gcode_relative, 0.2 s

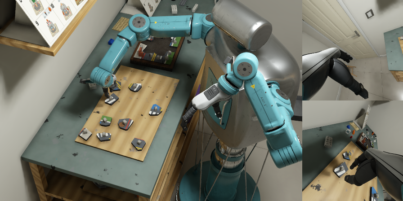R 500 -319 97, 0 0 -100, -65 -76 0, 13, tips 15 27 125, 16 66 125, 7 44 74. L 388 310 532, 0 0 -100, -100 0 0, 96, tips 15 12 123, 21 -106 124, 4 -106 125. Base. Camera 865 1055 1509, -27 -64 -72, -93 37 2

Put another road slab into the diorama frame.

T1 G91 G1 X18.3 Y7.4 Z-2.6 A0.0 B-0.1 C13.9 S13.3
